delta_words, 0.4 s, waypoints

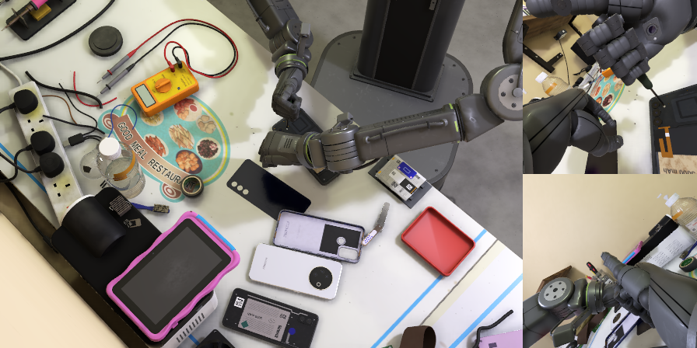R 48 1249 640, 60 -10 -79, -80 -15 -59, 0, tips 59 78 67, 20 36 49, 5 35 43, -10 34 39, -24 31 41. L -15 1342 605, -19 98 7, 92 20 -33, 6, tips 12 -26 105, 13 -53 105, 6 -37 62, -8 -34 55, -18 -33 50. Base. Camera 1380, -3 92 39, 100 3 0

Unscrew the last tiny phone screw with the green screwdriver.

R right 11 down 2 away 17 ccw 22t495503500i500502497m500503501r499502499l500501499 L right 0 open 1t500501500i500500500m500500500l500500500 B500500500
